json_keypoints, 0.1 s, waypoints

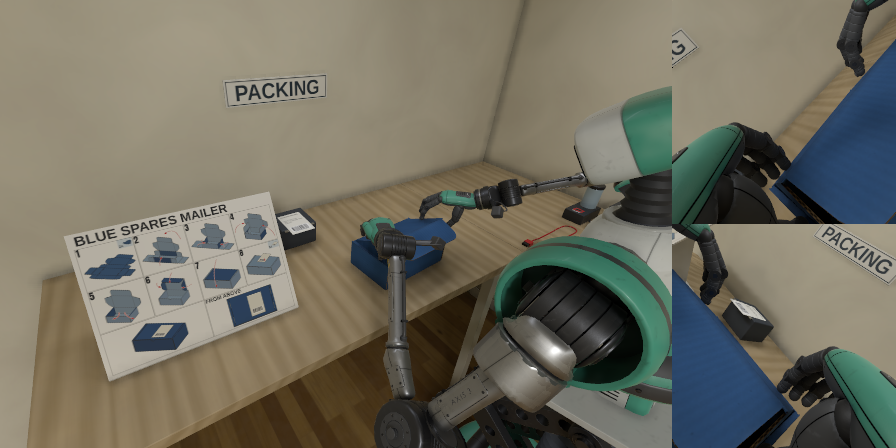R 510 -134 920, 39 23 -89, 77 44 45, 52, tips 16 14 124, 21 80 126, 4 81 125, -12 81 122, -28 83 109. L 518 80 918, 38 -25 -89, -74 49 -46, 46, tips 15 -17 125, 21 -79 125, 4 -77 125, -13 -76 122, -28 -79 110. Base. Camera -2 669 1456, 66 -55 -52, -63 -78 3
{"right": {"points": [463.5, -161.4, 1027.2, 482.8, -149.5, 904.0, 538.2, -117.6, 936.7], "thumb": [16.1, 13.6, 124.2], "index": [21.2, 80.3, 125.5], "middle": [4.0, 80.6, 124.8], "ring": [-12.4, 81.0, 121.6], "little": [-27.8, 82.8, 109.4]}, "left": {"points": [472.3, 109.8, 1024.4, 493.8, 96.6, 902.4, 542.8, 63.9, 932.6], "thumb": [14.7, -16.8, 124.5], "index": [21.0, -78.8, 125.1], "middle": [4.1, -77.4, 125.1], "ring": [-12.8, -76.2, 122.1], "little": [-28.1, -78.9, 109.7]}, "base": [0.0, 0.0, 0.000]}

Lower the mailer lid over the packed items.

{"right": {"points": [462.4, -159.9, 1026.6, 483.0, -148.9, 903.5, 538.7, -117.2, 936.8], "thumb": [15.8, 13.4, 124.1], "index": [21.2, 79.9, 124.7], "ring": [-12.3, 81.1, 121.7], "little": [-27.7, 82.9, 109.4]}, "left": {"points": [471.8, 109.4, 1024.3, 492.0, 98.3, 901.0, 546.1, 62.0, 935.0], "thumb": [14.9, -13.0, 124.5], "index": [21.1, -82.3, 125.3], "middle": [4.1, -80.7, 125.1], "ring": [-12.8, -79.9, 122.0], "little": [-27.9, -82.5, 109.4]}, "base": [-0.1, -0.4, 0.000]}
